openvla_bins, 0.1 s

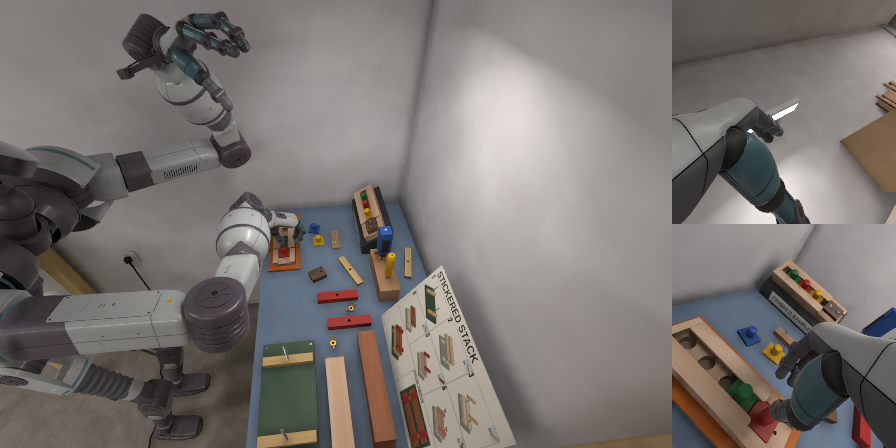R -184 60 1188, 2 71 70, 93 -27 25, 32, tips 22 33 153, 34 86 155, 9 84 155. L -203 -278 581, 76 64 10, -41 35 85, 119, tips 21 14 152, 30 -130 154, 6 -130 154. Base. Camera 962, -1 -71 -70

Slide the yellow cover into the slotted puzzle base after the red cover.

144 123 134 128 136 135 86 128 128 128 128 128 128 128 128 128 128 128 128 128 128 128 255 128 128 128 128 128 128 128 128 128 128 128 128
